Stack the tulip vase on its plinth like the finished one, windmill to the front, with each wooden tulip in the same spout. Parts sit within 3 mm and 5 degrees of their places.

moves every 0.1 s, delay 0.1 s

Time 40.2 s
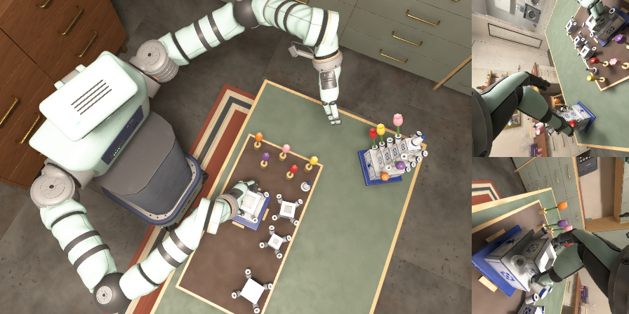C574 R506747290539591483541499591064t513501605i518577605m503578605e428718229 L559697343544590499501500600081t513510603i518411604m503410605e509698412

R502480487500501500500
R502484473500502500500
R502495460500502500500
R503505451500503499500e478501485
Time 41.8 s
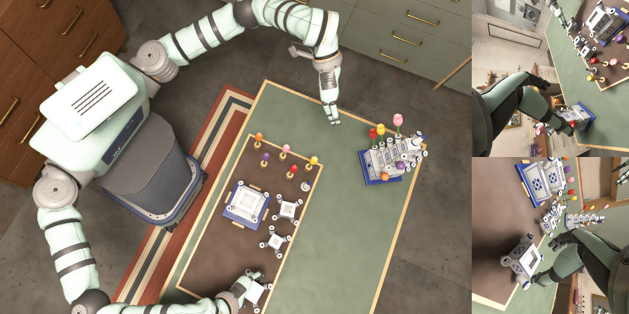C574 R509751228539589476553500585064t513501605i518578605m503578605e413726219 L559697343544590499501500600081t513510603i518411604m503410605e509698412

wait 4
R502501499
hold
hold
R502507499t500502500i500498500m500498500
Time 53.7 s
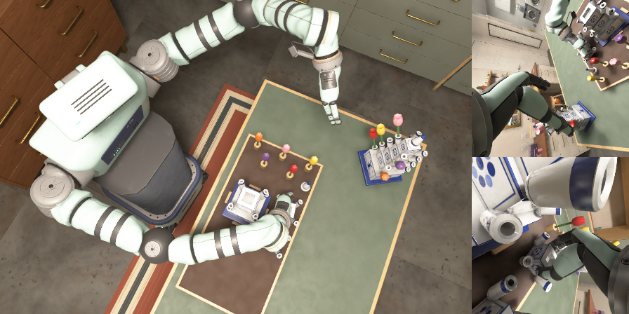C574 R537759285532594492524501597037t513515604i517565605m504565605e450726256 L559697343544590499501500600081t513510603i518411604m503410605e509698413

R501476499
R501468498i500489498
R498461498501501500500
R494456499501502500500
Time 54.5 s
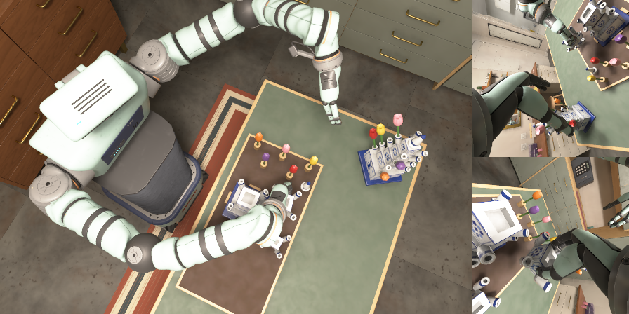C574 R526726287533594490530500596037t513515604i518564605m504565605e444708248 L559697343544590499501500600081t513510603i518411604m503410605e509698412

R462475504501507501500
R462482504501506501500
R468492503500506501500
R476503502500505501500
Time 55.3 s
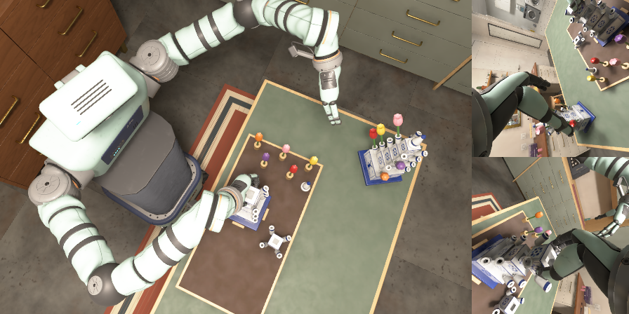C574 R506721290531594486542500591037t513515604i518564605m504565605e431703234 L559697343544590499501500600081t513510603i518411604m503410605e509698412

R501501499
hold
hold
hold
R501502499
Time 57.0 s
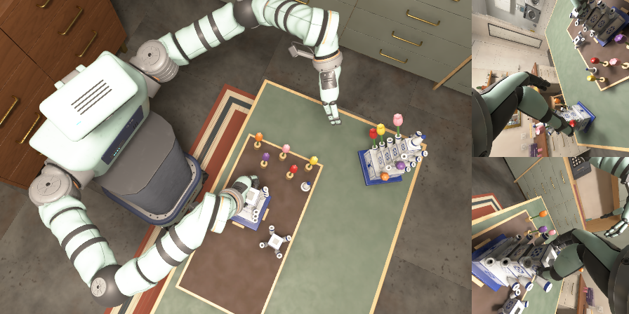C574 R506727290530594486541501591037t512515604i518564605m504565605e431706233 L559697343544590499501500600081t513510603i518411604m503410605e509698412

hold
hold
R501501499
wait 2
R500501500
hold
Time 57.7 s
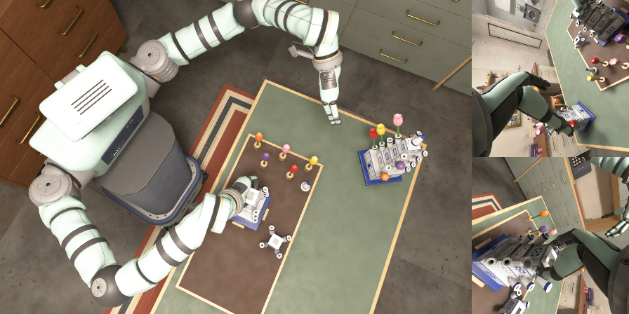C574 R506727290530594486541500591037t512515604i518564605m504565605e431706233 L559697343544590499501500600081t513510603i518411604m503410605e509698412

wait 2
Rt501508499i500495500m500497500
Rt499500500i500499500m500499500
Rt500499500i500501500m500501500
Rt500499500i500502500m500502500
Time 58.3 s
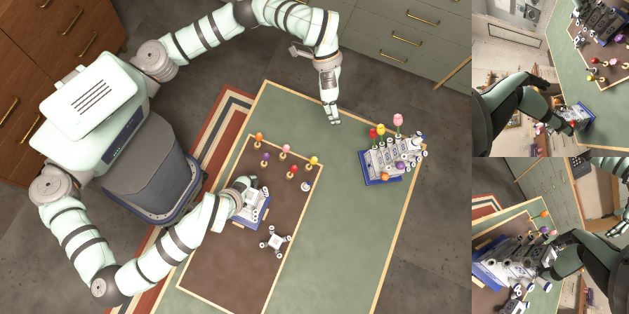C574 R506727290530594486541500591040t512513604i518565605m503566605e431706233 L559697343544590499501500600081t513510603i518411604m503410605e509698412

Rt500499500i500503500m500503500
Rt500498500i500503500m500503500
Rt500497500
hold
Rt500498500i500501500
Rt501499500
R502495498
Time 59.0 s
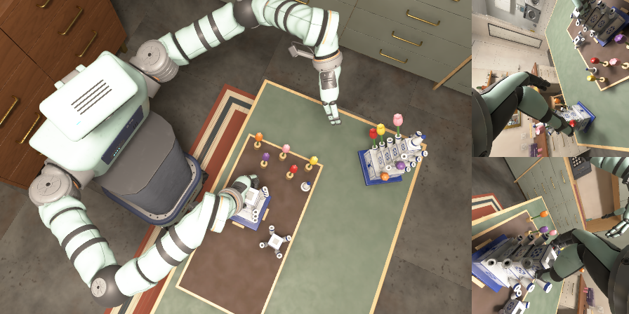C574 R506727290530594486541501591047t512510604i518569605m503569605e431706233 L559697343544590499501500600081t513510603i518411604m503410605e509698412

R502485497
R506479491500501499500e496484502
R515480479499503497500e496484502
R523490468498504496500
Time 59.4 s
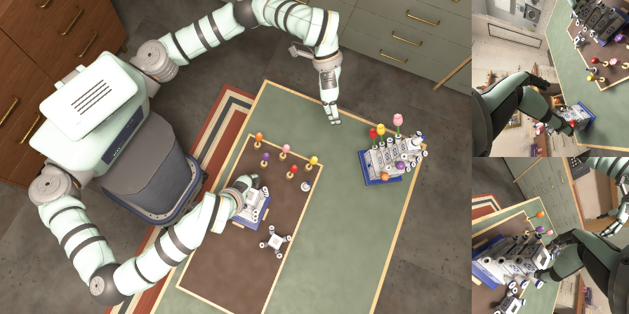C574 R508720288531594486542500591047t513510604i518569605m503569605e431702234 L559697343544590499501500600081t513510603i518411604m503410605e509698412

R528503462497504495500
R528517462497504495500
R525531466498504495500
R521540471498503495500
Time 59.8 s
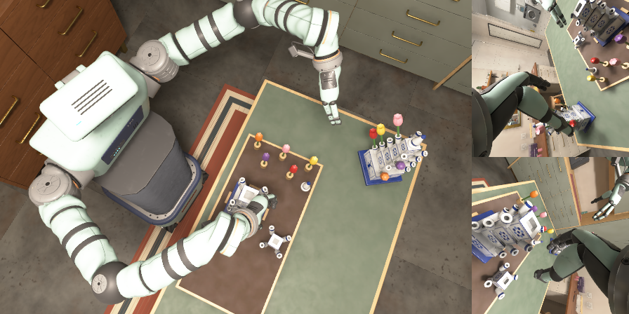C574 R520725271537591480548500588047t513510604i518569605m503569605e433708234 L559697343544590499501500600081t513510603i518411604m503410605e509698412

R518545476498503496500
R514544481
R509540487499501498500
R506534493
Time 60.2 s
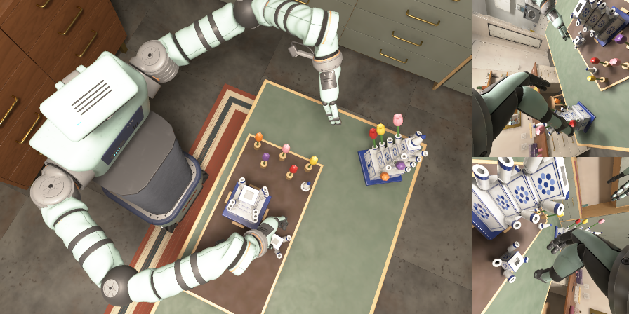C574 R526744262540589477550500586047t513510604i518569605m503569605e433720232 L559697343544590499501500600081t513510603i518411604m503410605e509698412

R503526497
R502517498500501500500
R501508498
R501503499
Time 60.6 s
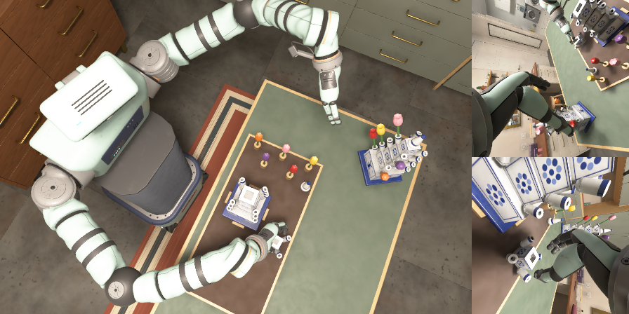C574 R527751262540589476551500586047t513510604i518569605m503569605e432724232 L559697343544590499501500600081t513510603i518411604m503410605e509698412

hold
hold
R502507498t500502500i500499500m500499500
R503514498t500508500i500495500m500498500e495501496
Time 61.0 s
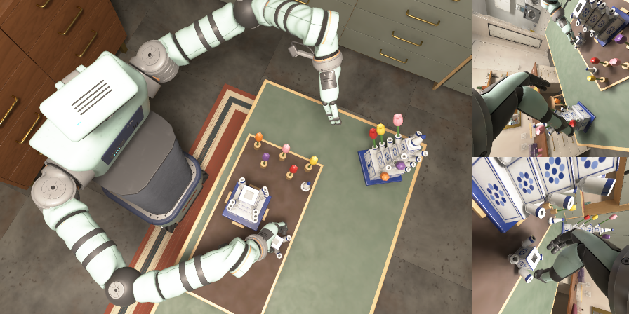C574 R527752262540589476551500586047t513510604i518569605m503569605e432725232 L559697343544590499501500600081t513510603i518411604m503410605e509698412

R502518498t500503500i500498500m500499500e495503496
R502519498t500508499i500494499m500497499e495505496
R502517499t500497500i500501500m500499500
R501513499t500497500
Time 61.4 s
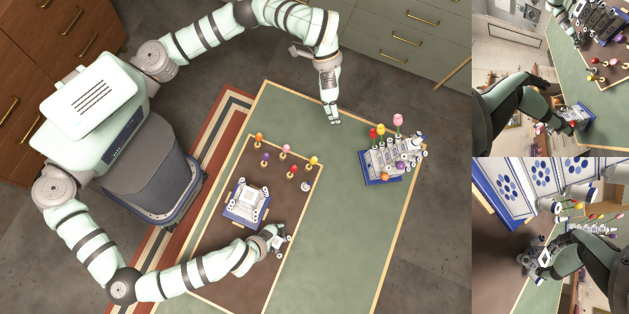C574 R527759262540589476551500586037t513516604i518564605m503567605e432728232 L559697343544590499501500600081t513510603i518411604m503410605e509698412

R501507499
hold
hold
Rt500503500i500497500m500497500
Rt500505500i500491500m500492500
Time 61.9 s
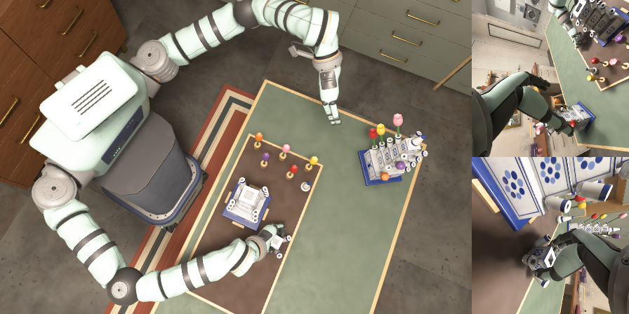C574 R527761262540589476551500586040t513513604i518566605m503566605e432729231 L559697343544590499501500600081t513510603i518411604m503410605e509698412

Rt500505500i500495500m500490500
Rt500505500i500495500m500495500
Rt500499500
Rt500506499i500495499
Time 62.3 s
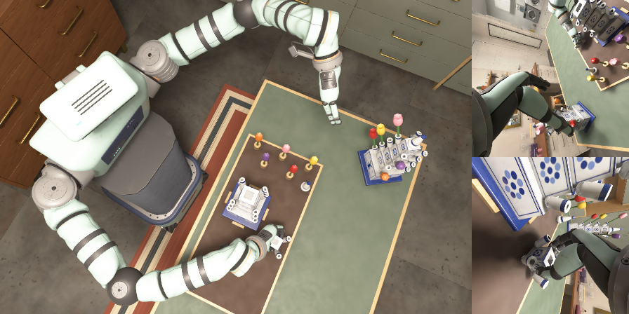C574 R527761262540589476551500586032t513515605i518560606m503560605e432729231 L559697343544590499501500600081t513510603i518411604m503410605e509698412

Rt501512497i500492498m500497498
Rt501517496i500490497m500495498
R502500498
R501493498t501516497i499489498m500494499
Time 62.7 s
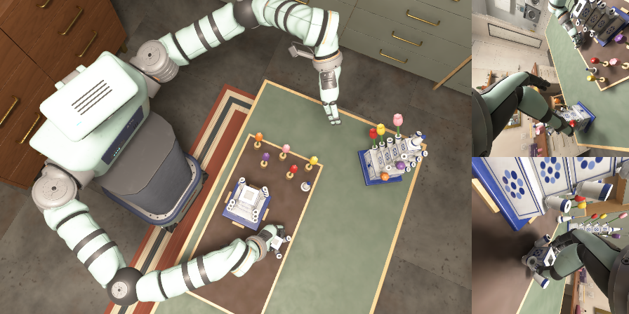C574 R527761262540589476551500586029t513517604i518559605m503560605e432729231 L559697343544590499501500600081t513510603i518411604m503410605e509698412

R501485499
R501477500
R500470500
R498463502500499500500
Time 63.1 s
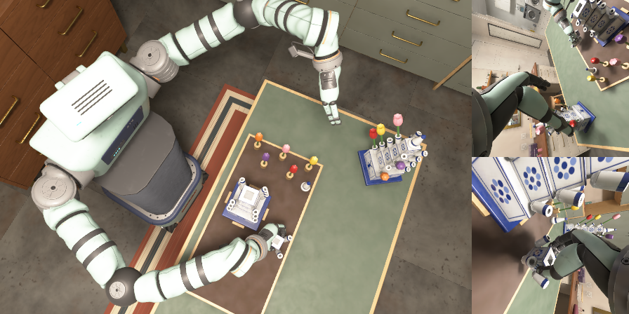C574 R527751262540589476551500586029t513517604i518559606m503559605e432723232 L559697343544590499501500600081t513510603i518411604m503410605e509698412

R497458505
R495455509500499500500
R492454511500498500500
R489454514500498500500e493467501
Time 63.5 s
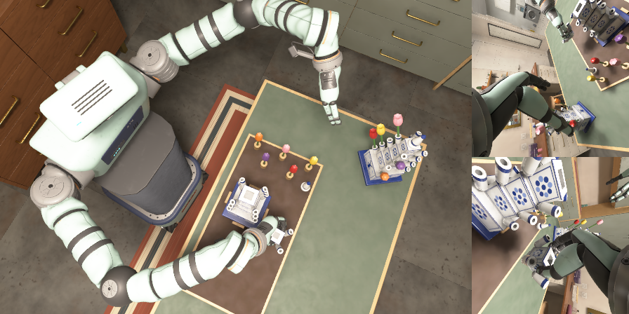C574 R524731266541588477549500587029t513517604i518559606m503559605e433713233 L559697343544590499501500600081t513510603i518411604m503410605e509698412

R487456518501498500500
R485460521501497500500
R482464524500496500500
R480474527500496501500
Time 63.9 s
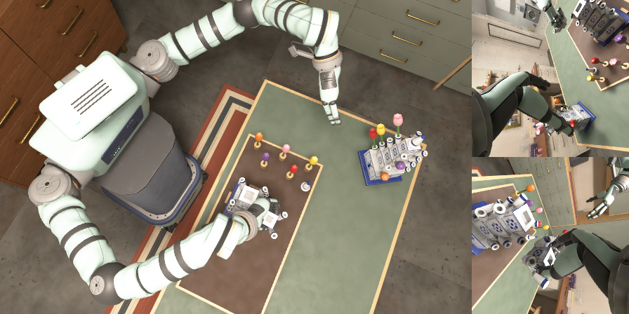C574 R516712276542588479545500589029t513517604i518559606m503559605e431701235 L559697343544590499501500600081t513510603i518411604m503410605e509698412

R479484529500496501500
R480493526501496500500
R484501521501497500500
R491508512
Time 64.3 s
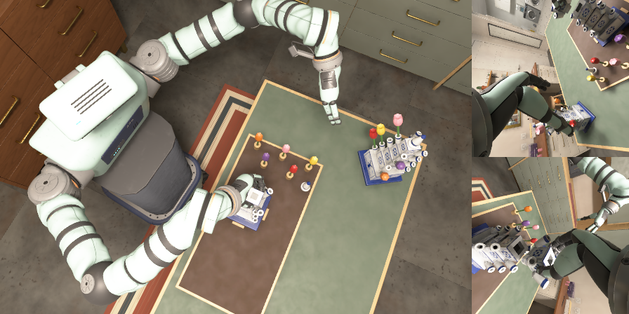C574 R507708288543588481541500591029t513517604i518559606m503559605e429697235 L559697343544590499501500600081t513510603i518411604m503410605e509698412

R497512504
hold
R501503499
R501501499500499500500
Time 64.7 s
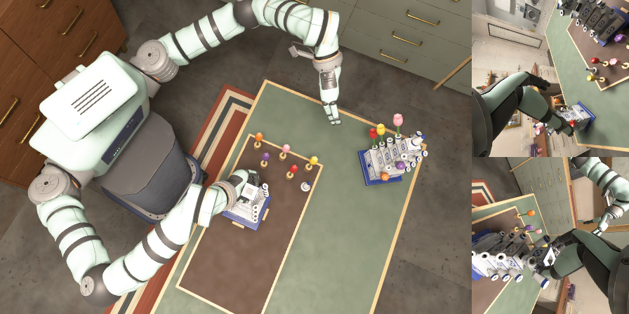C574 R506711290543589481540500591029t513517604i518559606m503559605e429699234 L559697343544590499501500600081t513510603i518411604m503410605e509698412

hold
hold
hold
R501502499501500501500
R501504499
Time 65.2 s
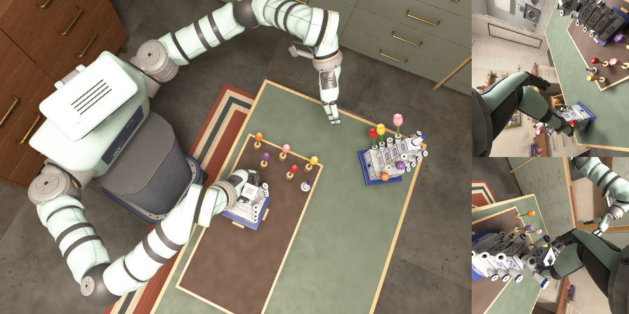C574 R506711290542589482540500592029t513517604i518559606m503559605e429699234 L559697343544590499501500600081t513510603i518411604m503410605e509698412

R501504499500499501500
R501504499500499502500
R502505499
R502506499
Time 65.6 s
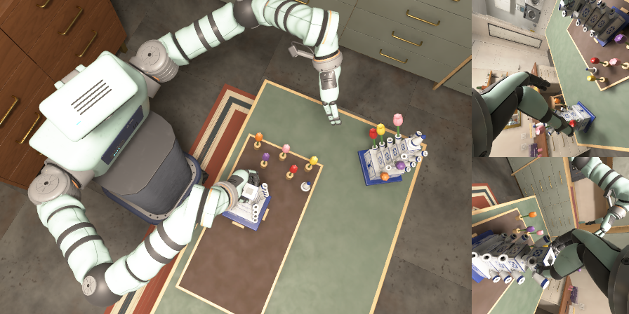C574 R506713290541590482539500592029t513517604i518559606m503559605e429700234 L559697343544590499501500600081t513510603i518411604m503410605e509698412

R501506499
R500506498
R501506498
R501506499
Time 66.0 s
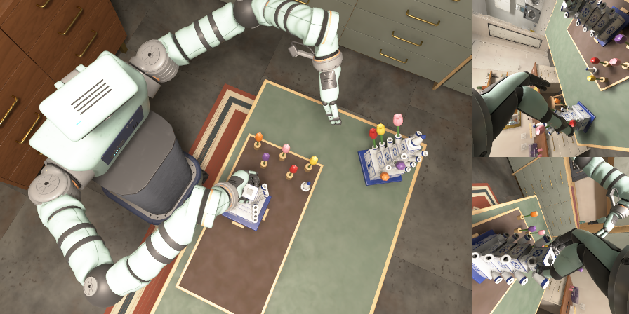C574 R506715290541590482539500592029t513517604i518559606m503559605e429701234 L559697343544590499501500600081t513510603i518411604m503410605e509698412

R501506499
R501505498
hold
hold
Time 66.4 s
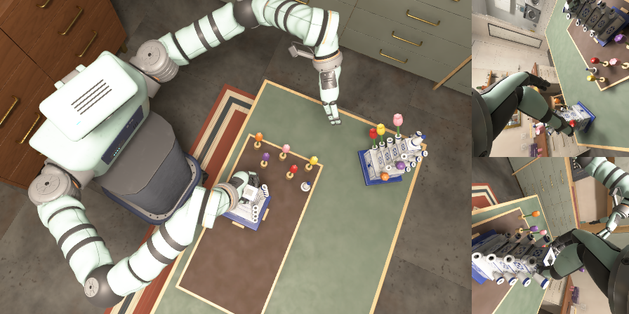C574 R506717290541590482539500592029t513517604i518559606m503559605e429702233 L559697343544590499501500600081t513510603i518411604m503410605e509698412

hold
R501501499t500508499i500495499m500497499 L500507492500500502500t500495501i500505501m500506500
Rt499500500i500499500m500499500 L499515484500499503500t500489501i500511501m500511500
Rt500499500i500501500m500501500 L499521478500499505500t500489501i500512501m500512500
Rt500499500i500502500m500502500 L498524474500499506500t500488500i500512500m500512500
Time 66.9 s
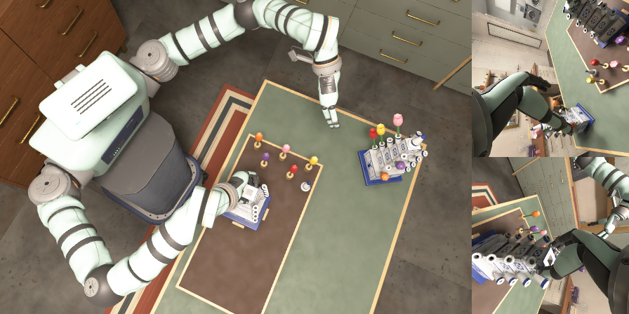C574 R506717290541590482539500592032t512515605i518559606m503560605e429702233 L558702338540592500501500600068t513501605i518421606m503420605e510700410

Rt500499500i500503500m500503500 L497528470500498507500t500489500i500511500m500512500
R501500498t500498500i500503500m500503500 L496532466500498507500t500488500i500511500m500512500
R501490498t500496500i500505500m500505500 L496533465500498507500t500487500i500511500m500512500
R500480497t500498500 L496534465500498508500t500490499i500505499m500503499
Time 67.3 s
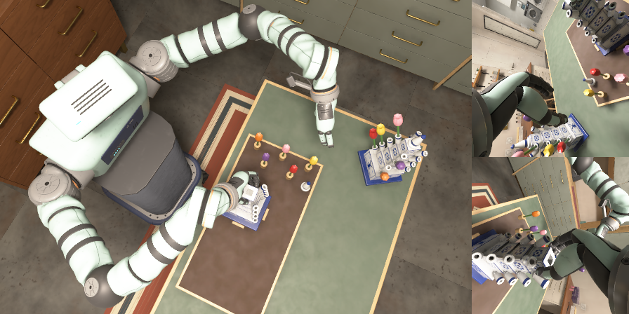C574 R506715290541590482539500592037t512513605i518563606m503563606e429701234 L556716324530595501497500600041t513488605i518434606m504434605e514704402

R497474491501503500500 L496534465499498508500t500501500i500502500m500501500
R493474482501507500500e482477496 L497534466499498507500t500498500i500502500m500503500
R486487469500512500500e473483487 L497535470500498506500t501490498i500508499m500505499
R481503459500515501500e464494478 L497535475500498505500t502474493i499517496m500509498
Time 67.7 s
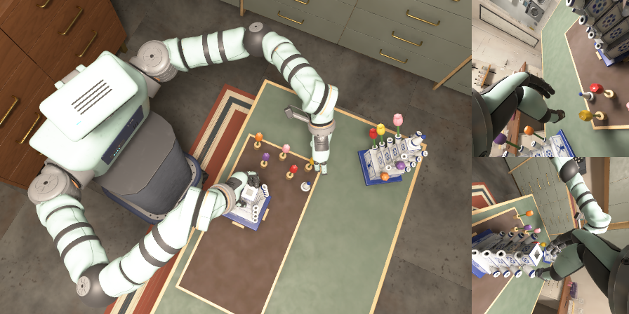C574 R504705285540590480546500589041t512512605i518566606m503566605e423694232 L554729311520598501494500600035t513485605i518437605m504437605e516710392

R480513454501517501500 L499534482500499504500t500498500i500502500m500501500
R480515454501518501500 L501530489t499507502i500495501
R480516455500517501500 L501525495499500501500
R481516456500517501500 L501518499
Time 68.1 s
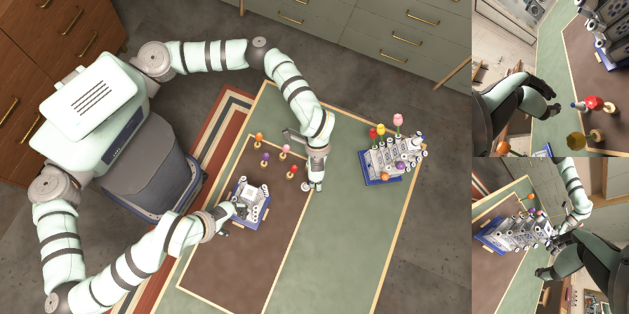C574 R494710265532590472567499574041t512512605i518566606m503566605e407696222 L553743305515599502493499600025t513478604i517442605m504440605e517717390

R481515457501517501500 L501510500t500503500
R482516458501516501500
R485518464500513502500
R489519473500510502500
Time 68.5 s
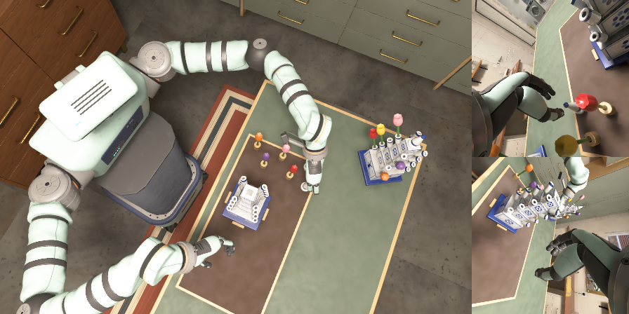C574 R485717246524591466583499555041t512512605i518566606m503566605e394699217 L553746305515599501493500600030t513482604i517439605m504439605e517718390

R495519485500506501500 L503502499
R499518493500503500500
R501512498
R501504499
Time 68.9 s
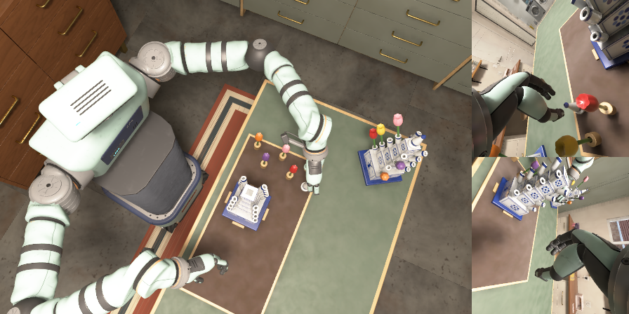C574 R482724240520591464587500549041t512512605i518566606m503566605e390701216 L553746305515599501493500600031t513483604i517439605m504439605e517718390

hold
hold
hold
hold
L502508499
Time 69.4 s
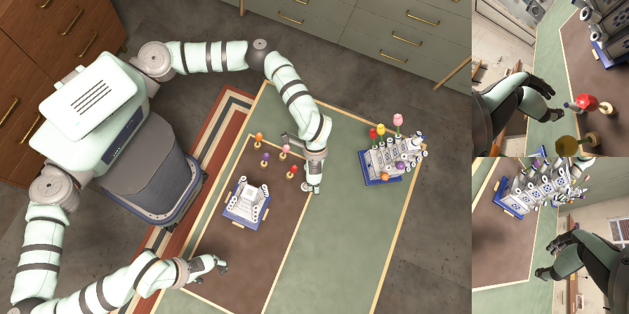C574 R482725240520591464587500549041t512512605i518566606m503566605e390701216 L553746305515599501493500600031t513483604i517439605m504439605e517718390

L502516499e500500509
L502523499
L502527499
L502526499
